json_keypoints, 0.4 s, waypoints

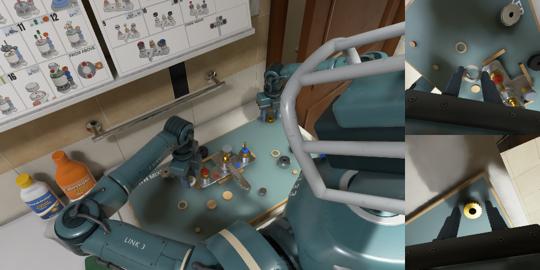R 569 -288 864, 0 0 -100, -33 -94 0, 47. L 429 148 955, 0 0 -100, 65 -76 0, 34. Base. Camera -57 310 1661, 63 -29 -72, -50 -86 -9
{"right": {"points": [568.5, -287.7, 984.3, 580.0, -256.0, 864.3, 557.8, -319.6, 864.3]}, "left": {"points": [428.7, 147.2, 1075.2, 446.4, 127.0, 955.2, 411.1, 168.4, 955.3]}, "base": [0.0, 0.0, 0.000]}

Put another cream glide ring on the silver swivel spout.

{"right": {"points": [568.4, -287.8, 983.8, 579.9, -256.1, 863.8, 557.7, -319.7, 863.8]}, "left": {"points": [450.9, 23.3, 1108.8, 454.6, 13.4, 988.8, 447.7, 32.2, 988.7]}, "base": [0.1, 0.1, 0.000]}
